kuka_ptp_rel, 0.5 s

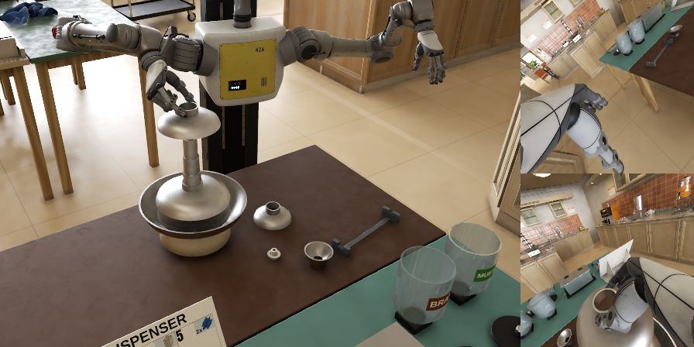R joints 98 98 -77 102 -93 47 -88, 653 -350 422, 50 60 -63, 77 -64 0, 29, tips 13 18 134, 17 79 135, 7 48 68, -11 46 60. L joints -16 75 58 126 88 -98 20, 386 575 293, 0 0 -100, -100 0 0, 104, tips 9 10 133, 25 -112 135, 7 -113 135, -11 -113 131. Torso joints 580. Base. Camera 1855 -613 1022, -78 30 -55, 35 94 2

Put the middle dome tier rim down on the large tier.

R: PTP_REL {A1 -6.20, A2 0.70, A3 -1.70, A4 4.90, A5 -7.79, A6 -6.90, A7 7.02}
R: GRIP(13.9)
R: SET_thumb({thumb_x 1.0, thumb_y 0.0, thumb_z 0.0})
